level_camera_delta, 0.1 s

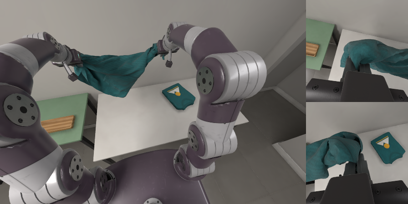R 54 315 588, -15 71 69, 98 0 21, 8. L -374 315 486, -20 71 68, 96 0 28, 11. Base. Camera 1860, 0 79 61, 100 0 0

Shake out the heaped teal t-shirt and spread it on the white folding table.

R505500502500501500496 L494500499500499500495 B500500500
